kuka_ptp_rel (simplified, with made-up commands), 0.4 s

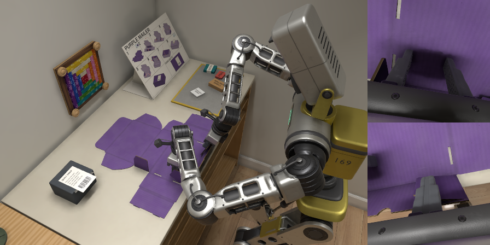R joints 104 12 -118 116 -112 70 115, 393 -24 56, 39 -4 -92, -10 -100 0, 0. L joints 62 28 -70 93 -117 94 53, 469 104 15, 7 -1 -100, -10 -99 0, 50. Torso joints 365. Base. Camera 178 819 1010, 25 -68 -69, -94 -34 0

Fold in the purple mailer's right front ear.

R: PTP_REL {A1 4.09, A2 9.46, A3 6.37, A4 -3.96, A5 15.97, A6 0.77, A7 -18.38}
R: GRIP(39.5)
